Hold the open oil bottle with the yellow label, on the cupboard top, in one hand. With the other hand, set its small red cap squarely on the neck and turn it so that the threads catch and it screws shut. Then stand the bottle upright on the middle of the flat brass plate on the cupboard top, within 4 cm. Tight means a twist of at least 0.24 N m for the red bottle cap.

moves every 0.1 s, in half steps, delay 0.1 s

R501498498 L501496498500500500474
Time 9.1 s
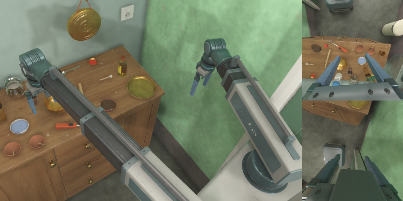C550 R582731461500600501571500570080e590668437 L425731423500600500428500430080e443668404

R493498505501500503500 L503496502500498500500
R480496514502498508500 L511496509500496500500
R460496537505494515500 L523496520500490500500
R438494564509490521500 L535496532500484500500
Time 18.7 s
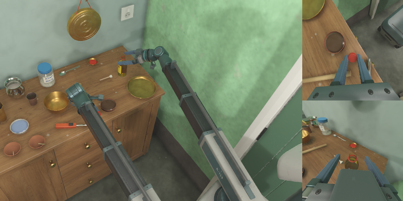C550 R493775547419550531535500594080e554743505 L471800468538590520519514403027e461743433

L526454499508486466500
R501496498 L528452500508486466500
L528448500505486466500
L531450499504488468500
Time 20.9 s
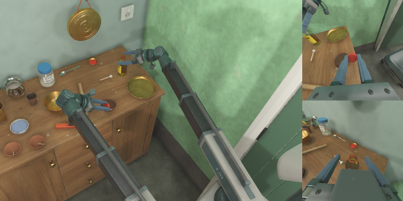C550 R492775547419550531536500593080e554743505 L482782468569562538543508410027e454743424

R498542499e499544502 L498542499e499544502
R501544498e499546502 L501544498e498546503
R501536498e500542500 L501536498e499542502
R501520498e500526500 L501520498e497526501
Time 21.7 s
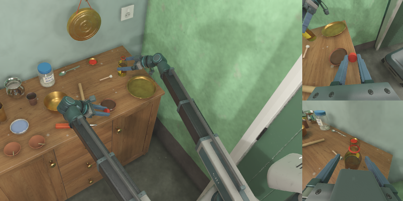C550 R492786547419550531536500593080e554755505 L482794468569562538543508410027e454755424

R499494497500500500495
R497494498
hold
hold
hold
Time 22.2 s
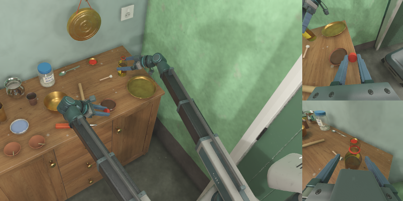C550 R492786547419550531536500593075e553755505 L482794468569562538543508410027e454755424

R501496498500500500495
hold
R501494498500500500495
hold
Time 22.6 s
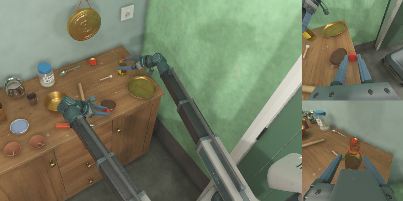C550 R492786547419550531536500593065e553755505 L482794468569562538543508410027e454755424

R501494498500500500495
hold
R501496498500500500495
hold
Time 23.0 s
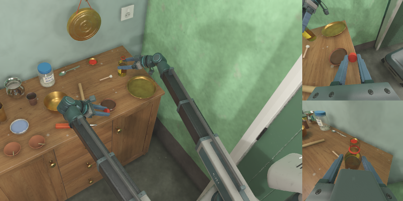C550 R492786547419550531536500593055e553755505 L482794468569562538543508410027e454755424

R499496497500500500495
hold
R499494497502500501495
hold
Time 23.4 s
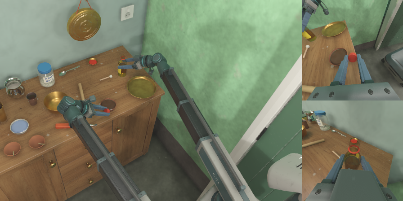C550 R492786547419550531536500593051e553755505 L482794468569562538543508410027e454755424

hold
R501494498500500500505
R501488498e499492502 L501488498e499492502
R501474498e499480502 L501474498e499480502
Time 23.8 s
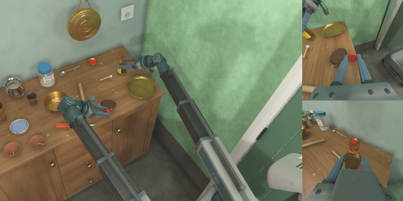C550 R492786547419550531536500593050e553755505 L482794468569562538543508410027e454755424

R502458497e500464500 L501460498e499464502
R502446497e502458501 L501446498e497458501
R501436498e503454499 L499436497e494454499
R501436498e503454499 L499438497e494454499
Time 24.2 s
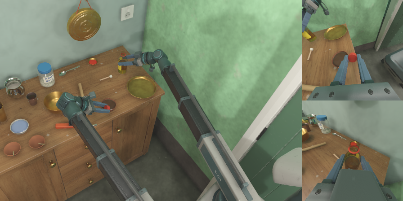C550 R492778547419549531536500593050e553748505 L482786468569561538543508410027e454748424

R501440498e502454501 L501442498e497454501
R501444498e500456500 L501444498e499456502
R501444498e499456502 L501444498e497456501
R499444497e500454500 L501444498e497454501
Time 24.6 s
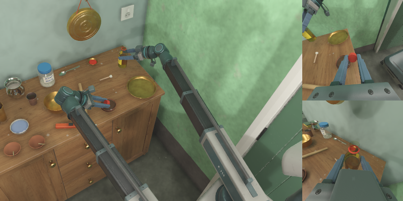C550 R492768547418548531536500593050e554738505 L482775468570560538543508410027e454738423

R499442497e500454500 L501442498e497454501
R499444497e500454500 L501444498e497454501
R502452497e497454501 L499452497e501454503
R502466497e496464502 L499466497e502464504
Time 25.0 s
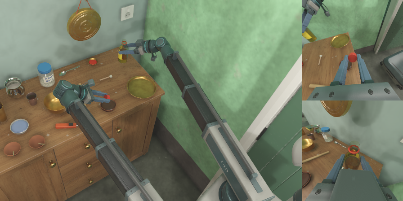C550 R492758547418548531536500593050e554728505 L482765468570560538543508410027e454728423

hold
hold
L501498498
hold
